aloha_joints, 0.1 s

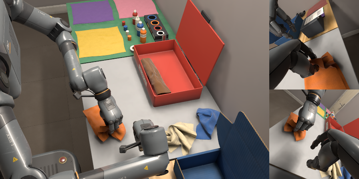R joints 12 61 -15 84 -76 77 96, 485 -298 108, 2 8 -100, 13 99 8, 20, tips 17 21 124, 26 71 125, 6 44 75, -13 41 66. L joints 41 22 -76 106 30 -53 23, 405 -165 40, 1 -4 -100, -36 93 -4, 0, tips 17 -39 122, 24 -55 124, 6 -45 64, -14 -43 56. Torso joints 691. Base. Camera 300 -844 971, 20 67 -72, 96 -28 1
[0.721, 0.391, -1.321, 1.847, 0.530, -0.923, 0.398, 0.00, 0.017, -0.039, 0.122, 0.024, -0.055, 0.124, 0.006, -0.045, 0.064, -0.014, -0.043, 0.056, 0.203, 1.062, -0.264, 1.460, -1.331, 1.351, 1.672, 0.20, 0.017, 0.021, 0.124, 0.026, 0.071, 0.125, 0.006, 0.044, 0.075, -0.013, 0.041, 0.066, 0.691, 0.000, 0.000, 0.000]

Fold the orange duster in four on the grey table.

[0.707, 0.412, -1.315, 1.876, 0.516, -0.909, 0.399, 0.00, 0.018, -0.043, 0.121, 0.024, -0.049, 0.122, 0.006, -0.045, 0.063, -0.013, -0.043, 0.056, 0.203, 1.061, -0.264, 1.458, -1.331, 1.351, 1.670, 0.21, 0.017, 0.022, 0.124, 0.026, 0.071, 0.125, 0.006, 0.043, 0.074, -0.013, 0.041, 0.067, 0.691, 0.000, 0.000, 0.000]
